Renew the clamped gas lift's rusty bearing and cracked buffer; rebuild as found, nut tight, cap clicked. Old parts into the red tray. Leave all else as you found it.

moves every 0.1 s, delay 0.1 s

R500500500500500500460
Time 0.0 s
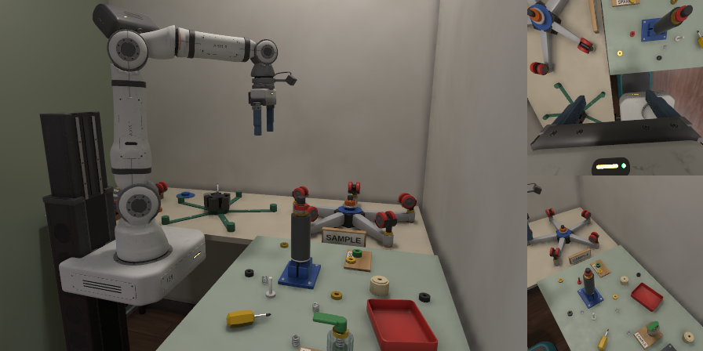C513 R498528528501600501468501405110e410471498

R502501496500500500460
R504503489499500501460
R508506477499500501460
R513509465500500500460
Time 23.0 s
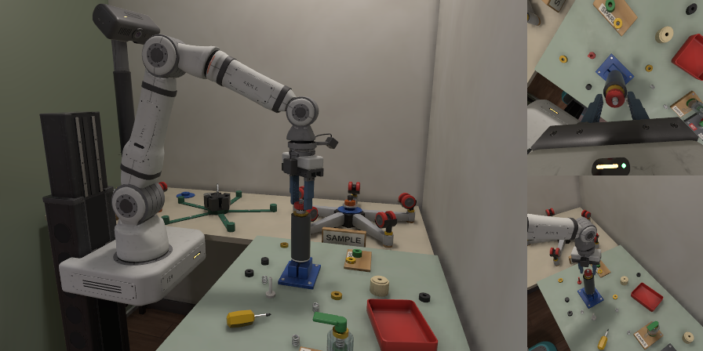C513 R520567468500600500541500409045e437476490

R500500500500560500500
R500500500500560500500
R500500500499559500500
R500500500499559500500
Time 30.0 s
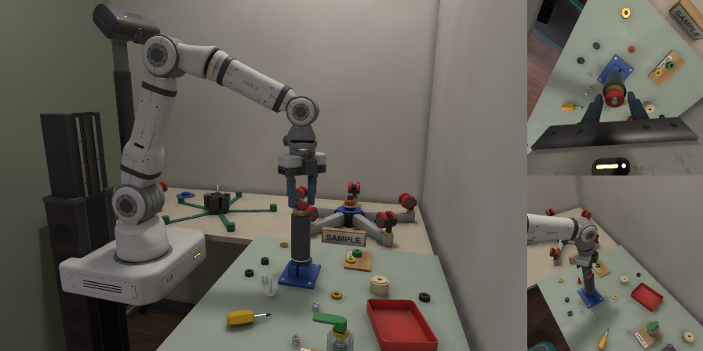C513 R521567468500600500595500530045e437476490

R500499500499559500500
R499499500500559500500
R499500500500559500500
R500500500500559500500
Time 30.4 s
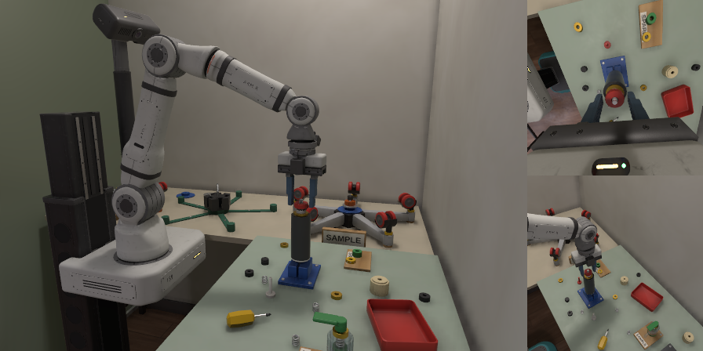C513 R520567468500600500587500450045e437476490

R501500500499559500500
R500500500499559500500
R500500500500559500500
R500500500500559500500
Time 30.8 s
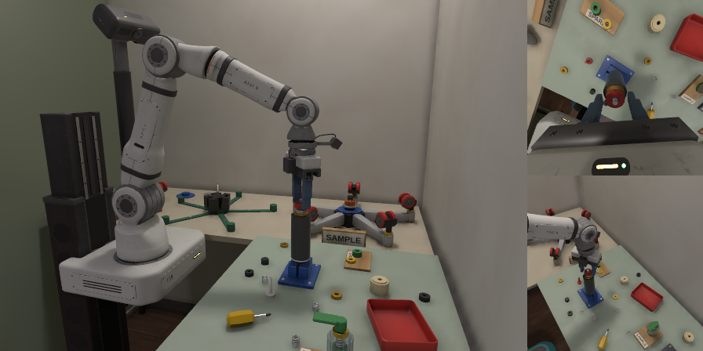C513 R521567468500600500521500402045e437476490

R500500500500560500500
R500500500499560500500
R499500500499559500500
R500500500500559500500
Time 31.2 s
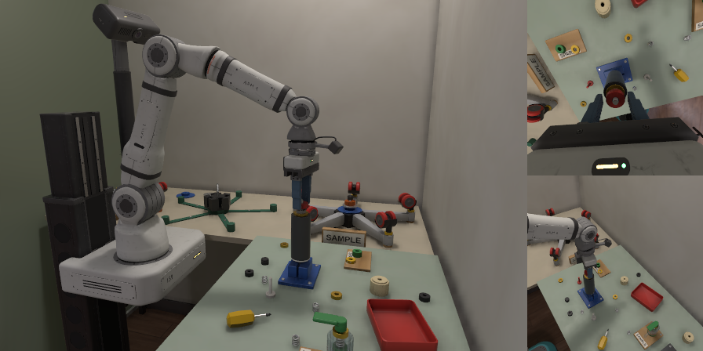C513 R521567468500600500441500419045e438476490

R500500500500559500500
R500500500499559500500
R500500500499559500500
R500500500499559499500
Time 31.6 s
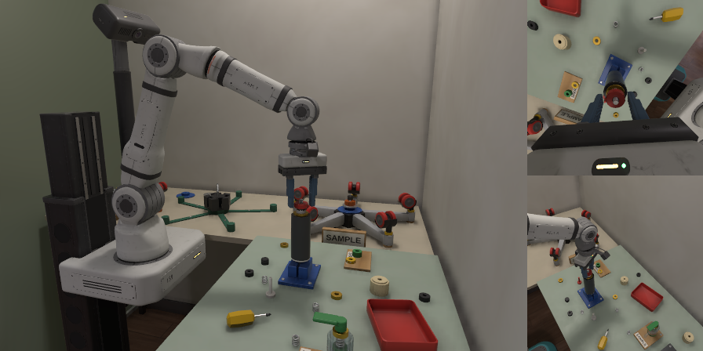C513 R521567468500600500401500489045e438476490

R500499500500559499500
R499499500500559500500
R500500500500559500500
R500501500499559500500
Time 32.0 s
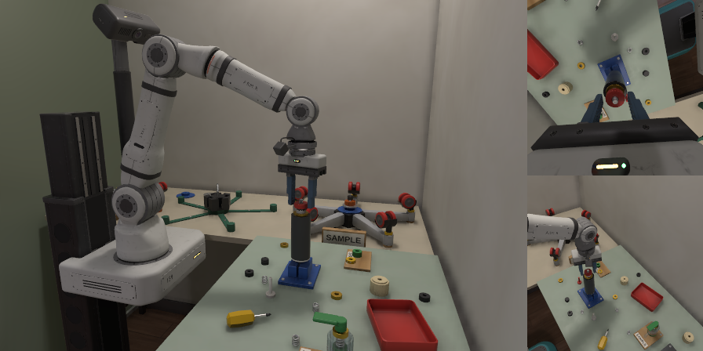C513 R520567468500600500425500566045e437476490

R500500500499559500500
R500499500500558500500
R500500500500541500500
R500500500500518500500
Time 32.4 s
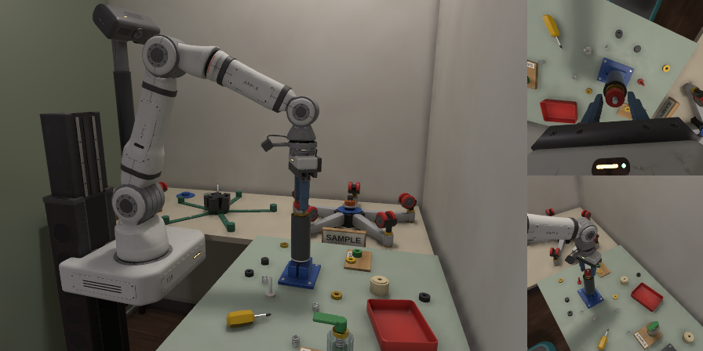C513 R521567468500600500496500600045e438476490

hold
R500500500500500500460
R500500500500500500460
R500500500500500500460
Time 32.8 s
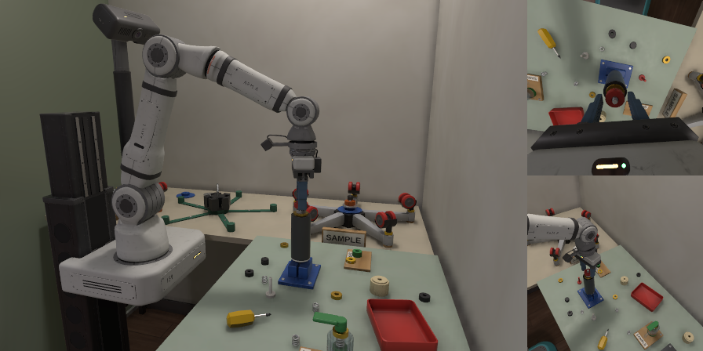C513 R521567468500600500504500600045e438476490

R500499500500500500460
hold
hold
R499499500500498500500
R499499500500481500500
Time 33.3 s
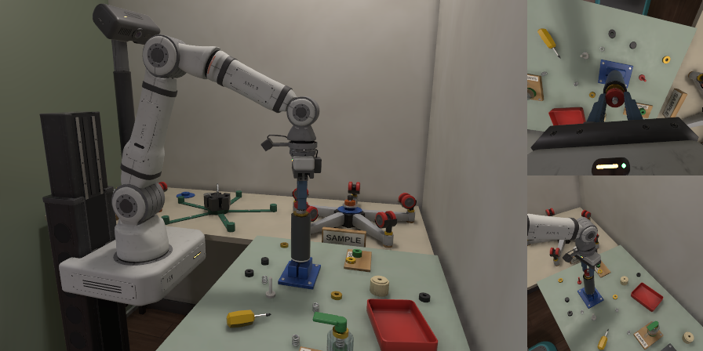C513 R521567468500600500504500600031e438476490

R499499500500459500500
R500499500500445500500
R500499500500441500500
R500499500501441500500
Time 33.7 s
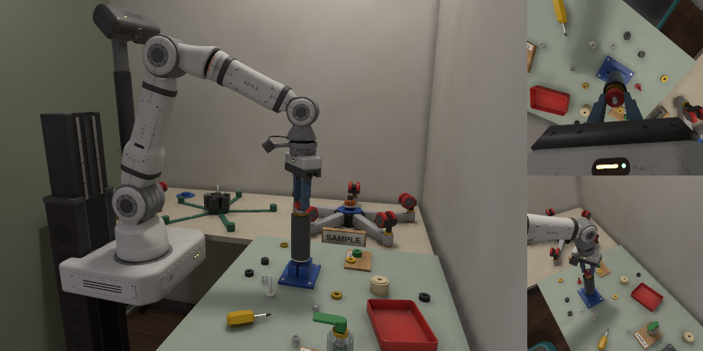C513 R521567468500600500458500591031e438476490

R500499500501441500500
R500499500501441500500
R500499499501441500500
R500499499501441501500
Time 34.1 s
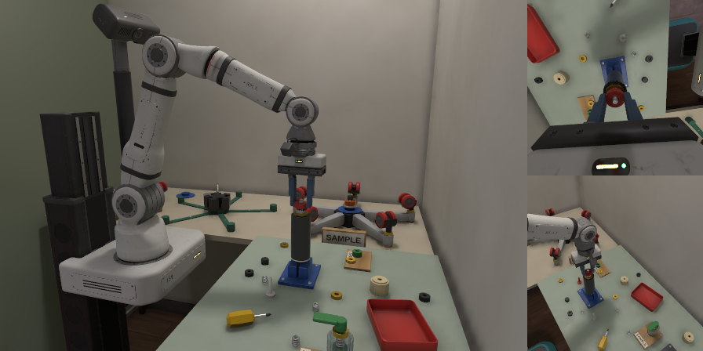C513 R520567468500600500405500530031e437476490

R500499499501440501500
R501499499501440501500
R501499499501441501500
R501499499500441500500
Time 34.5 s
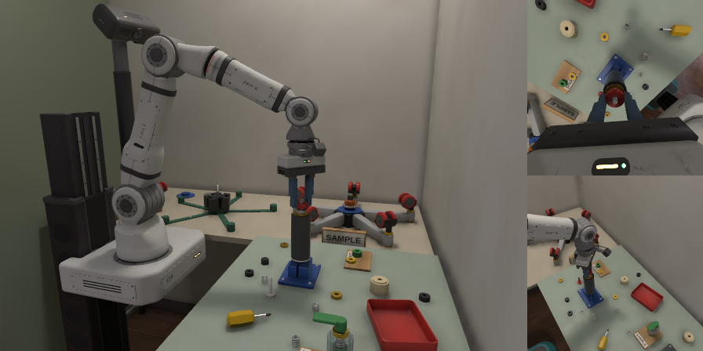C513 R520567468500600500414500449031e437476490

R501499500500441500500
R501499500500441500500
R501499500501441500500
R502499500501441500500
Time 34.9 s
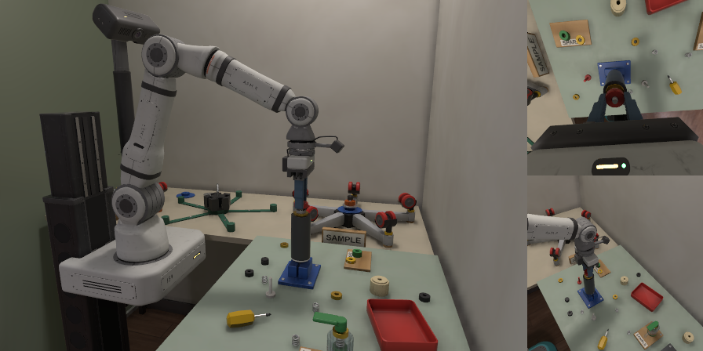C513 R520567468500600500480500402031e437476490

R502499500501441500500
R502498501501440500500
R501498501501440500500
R501498501501441500500
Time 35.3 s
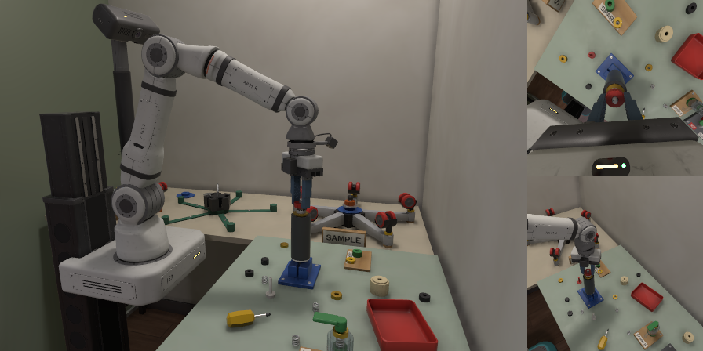C513 R520567468500600499559499419031e437476490

R501498501501441501500
R501498501501441501500
R501498501501441501500
R501498501501441501500
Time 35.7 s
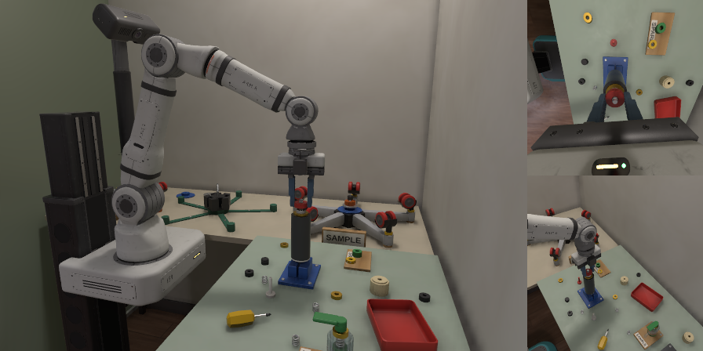C513 R520567467501600499599499490031e437476490

R500498501501440501500
R500498501501440501500
R500498501501442501500
R500498501500460501500
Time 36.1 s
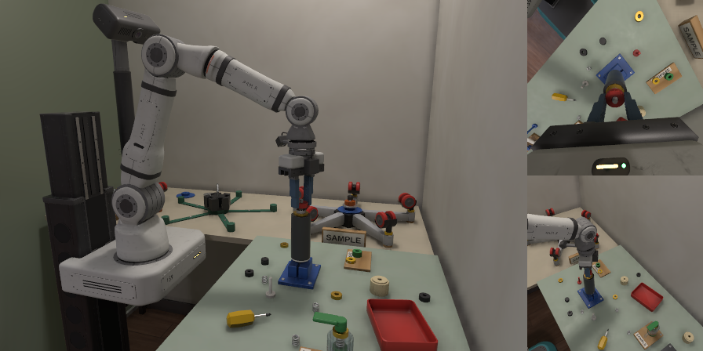C513 R521567468501600500574500567031e437476490

R500498501500482501500
hold
hold
R500500500500500500500
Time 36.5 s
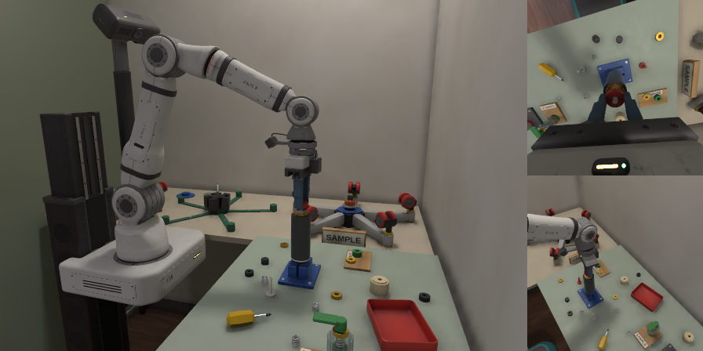C513 R521567468500600500545500589031e437476490

hold
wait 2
R500500500500500500514
hold
hold
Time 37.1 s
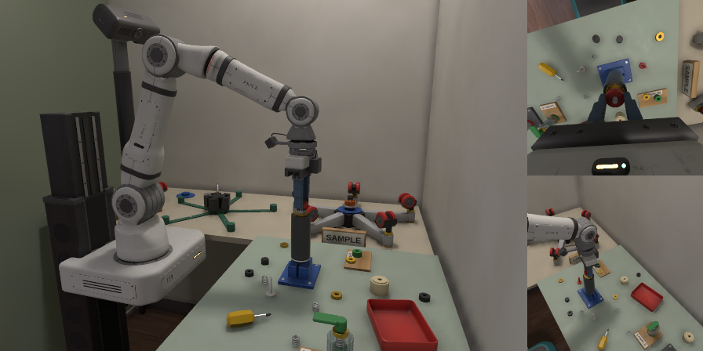C513 R521567468500600500545500589034e437476490

hold
hold
R499499500500515500500
R499498501500538500500
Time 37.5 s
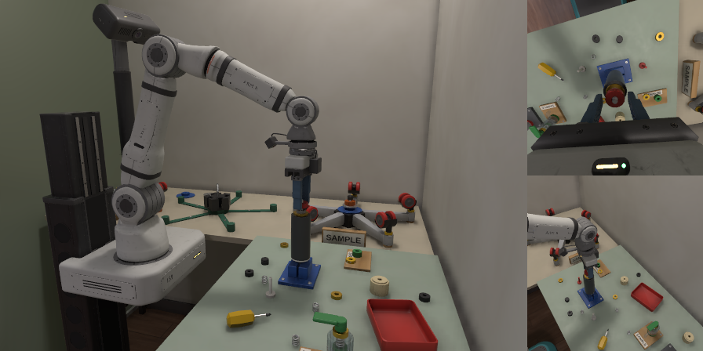C513 R521567468500600500546500589045e437476490

R500498501500554500500
R500499500500558500500
R500500500499559500500
R500500500499559500500
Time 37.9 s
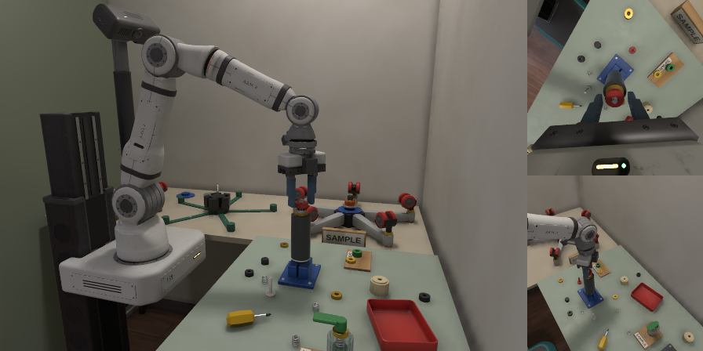C513 R520567468500600500594500535045e437476490

R500500501500559500500
R500500500500559500500
R500500499500559500500
R500500500499559500500
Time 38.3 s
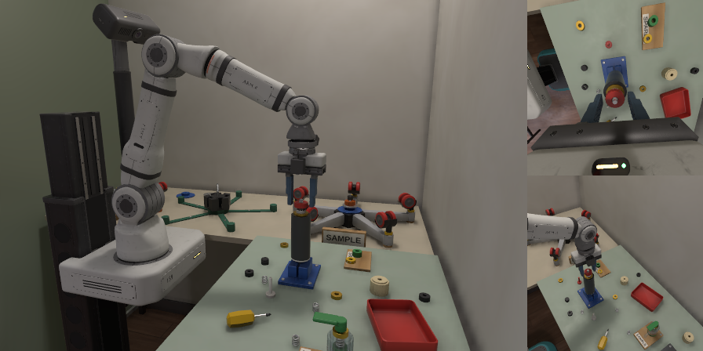C513 R520567468500600500589500454045e437476490

R500500500500559500500
R500500500500559500500
R500500500500560500500
R500500500499560500500
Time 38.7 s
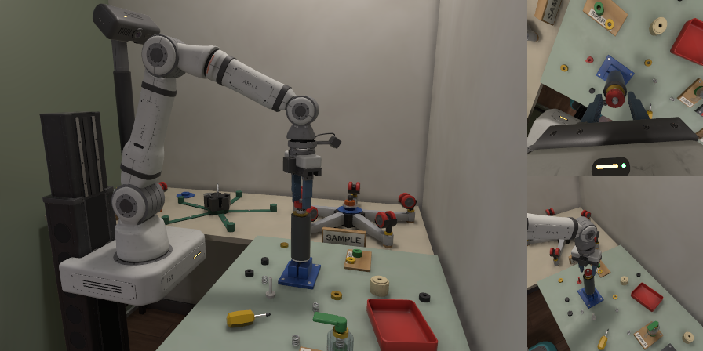C513 R521567468500600500525500403045e437476490

R500500500499559500500
R500500500500559500500
R500500500500559500500
R500500500500559500500
